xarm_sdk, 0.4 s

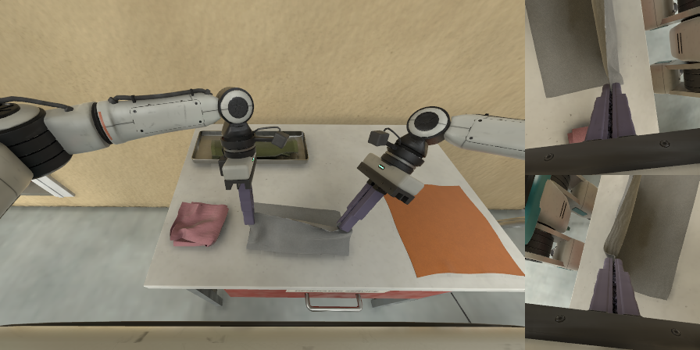R 347 -194 882, -42 48 -77, 89 7 -45, 2. L 362 32 883, -42 -8 -90, -91 7 41, 2. Base. Head 0 52. Camera 145 0 1327, 62 0 -79, 0 -100 0
right.set_servo_cartesian([347.0, -194.3, 882.0, -149.9, -27.0, 79.6])
right.set_gripper_position(12)
left.set_servo_cartesian([362.1, 31.6, 883.2, 155.4, -5.9, -91.6])
left.set_gripper_position(13)
base.move(0.0, 0.0, 0.0)
head.move(0.1, 52.0)

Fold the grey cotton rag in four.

right.set_servo_cartesian([371.9, -197.5, 860.4, -145.4, -23.7, 77.4])
right.set_gripper_position(0)
left.set_servo_cartesian([393.5, 27.9, 859.8, 151.8, -7.1, -93.0])
left.set_gripper_position(5)
head.move(0.1, 52.1)
